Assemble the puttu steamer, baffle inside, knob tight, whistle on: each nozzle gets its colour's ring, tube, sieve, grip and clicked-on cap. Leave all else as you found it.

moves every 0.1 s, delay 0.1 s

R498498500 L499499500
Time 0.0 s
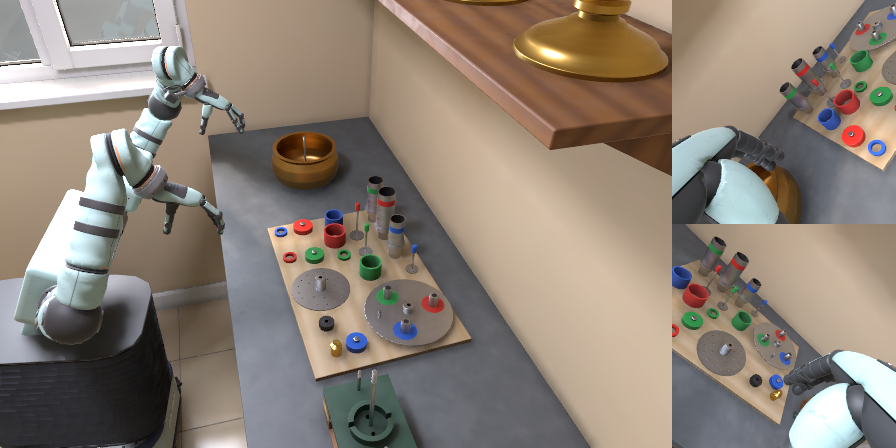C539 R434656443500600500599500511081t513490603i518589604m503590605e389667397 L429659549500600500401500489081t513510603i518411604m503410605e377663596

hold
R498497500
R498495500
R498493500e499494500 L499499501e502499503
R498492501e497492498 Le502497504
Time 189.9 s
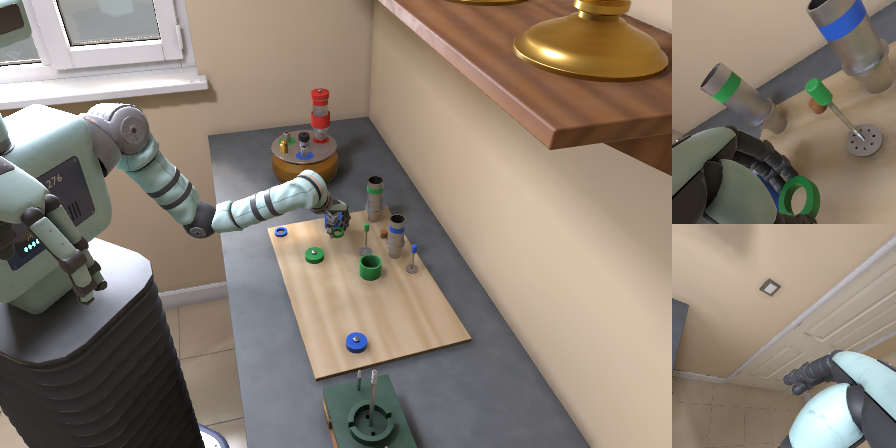C539 R443573327500600500591500458081t513490603i518589604m503590605e365575325 L503713516500600500438500422028t513482604i520441605m506441605e419696502

L481476545
L481477545
L481478546
L480479546
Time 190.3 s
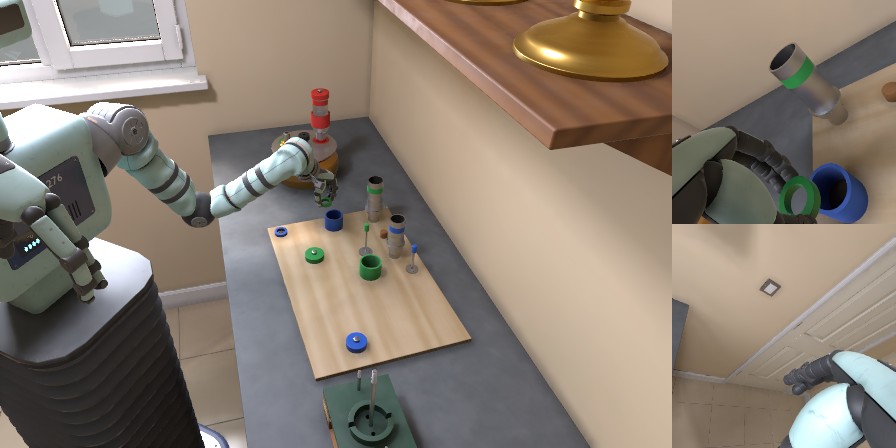C539 R443573327500600500591500458081t513490603i518589604m503590605e366575326 L495703536500600500438500421028t513482604i520441605m506441605e415695511

L480479546e493492525
L480479546500499500500e493491526
L480480547
L480482547
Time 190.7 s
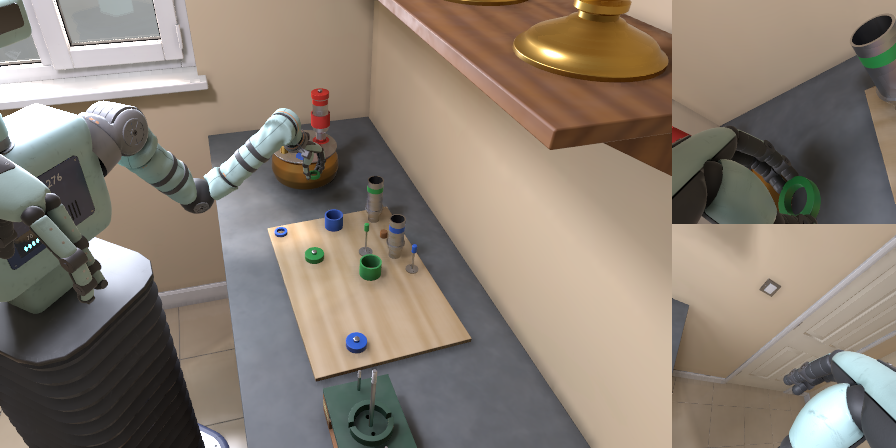C539 R443573327500600500591500458081t513490603i518589604m503590605e366575325 L486694557500600500439500421028t513482604i520441605m506441605e412692522

L480482547
L480483547
L479484547501499500500
L479485548
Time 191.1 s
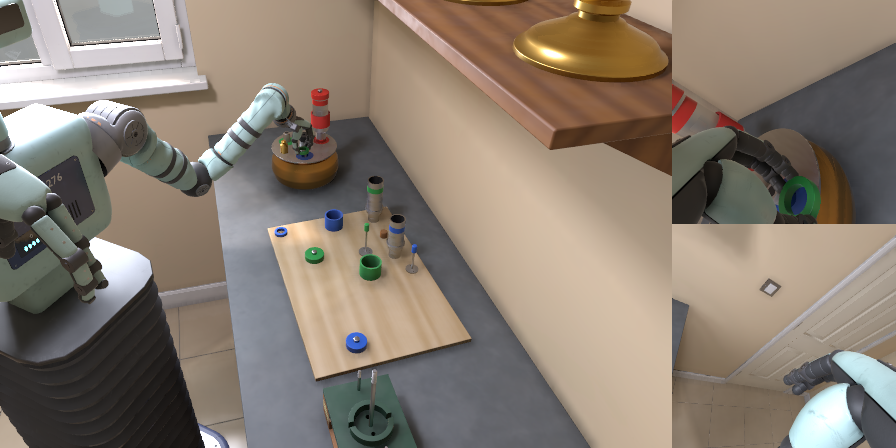C539 R444573327500600500591500458081t513490603i518589604m503590605e366575326 L478687578500600499439500421028t513482604i520441605m506441605e410686533

L479487548
L479491547
L480496545
L483504539
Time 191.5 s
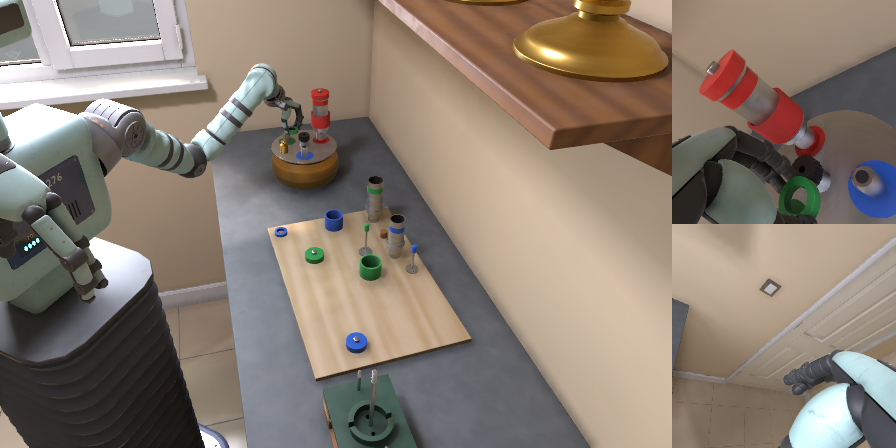C539 R443573327500600500591500458081t513490603i518589604m503590605e366575326 L469683599500600499439499421028t513482604i520441605m506441605e405679543

L486511531501499500500
L490513519
L495512508
L498507501
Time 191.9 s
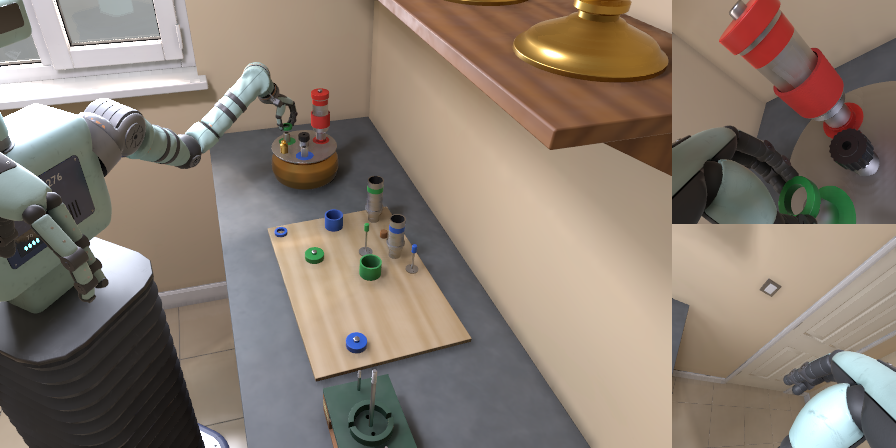C539 R443573327500600500591500458081t513490603i518589604m503590605e366575326 L464688611500600500440500420028t513482604i520441605m506441605e401675548

hold
L499499499
hold
hold
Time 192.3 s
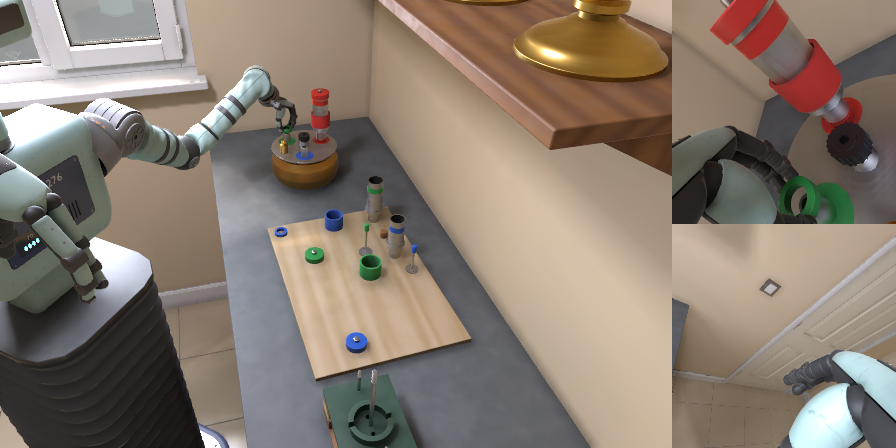C539 R444573327500600500591500458081t513490603i518589604m503590605e366575326 L464690611500600500440500420028t513482604i520441605m506441605e400675548

L498500500
L498502500499500499500
L499503500
L499503499
L499504499
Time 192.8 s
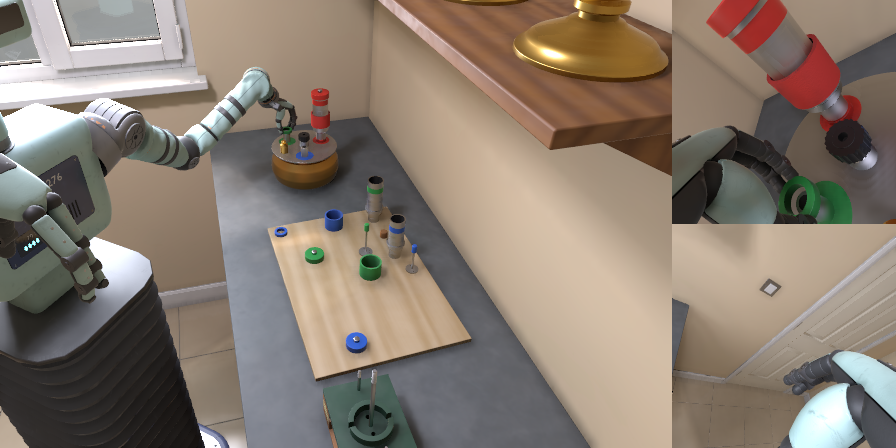C539 R444573327500600500591500458081t513490603i518589604m503590605e366575326 L464691612501600499440500420028t513482604i520441605m506441605e400676548

L499506499
L498511499
L498514500
L499511500
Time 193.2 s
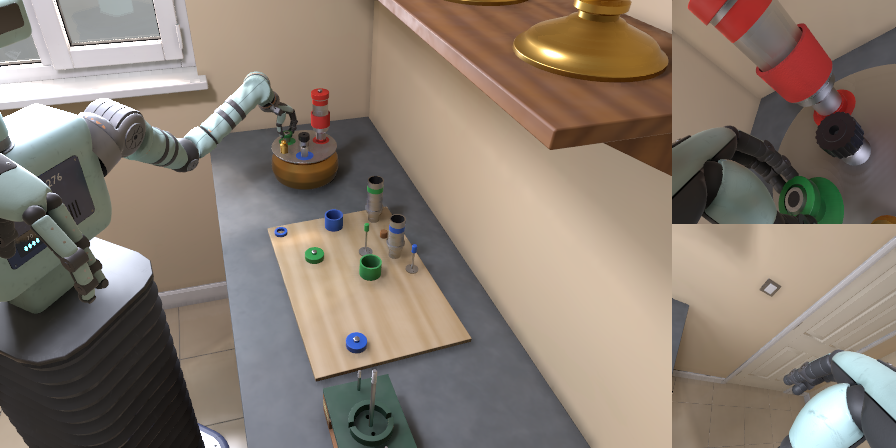C539 R444573327500600500591500458081t513490603i518589604m503590605e366575326 L464695611501600499440500420028t513482604i520441605m506441605e399677547

L499505499
L499501499
hold
hold
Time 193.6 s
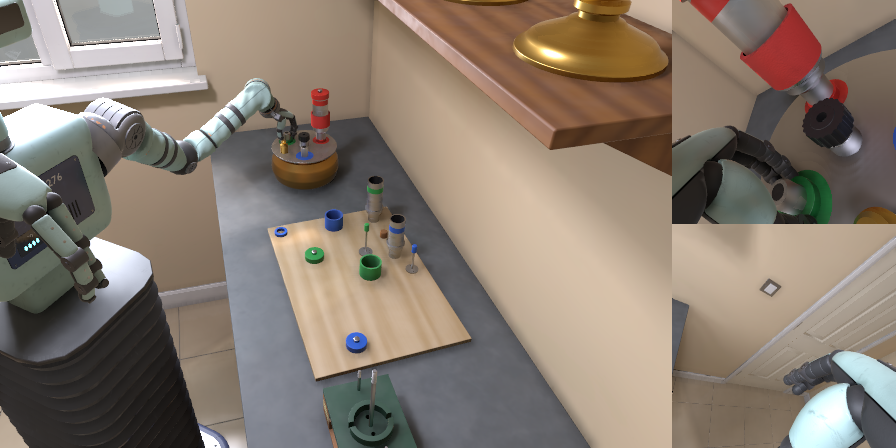C539 R444573327500600500591500458081t513490603i518589604m503590605e366575326 L464699612501600499440500420028t513482604i520441605m506441605e399678546

hold
hold
L498498499
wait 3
Lt500494499i500503499m500503499
Lt500501500i500501500m500501500
Li500499500m500499500
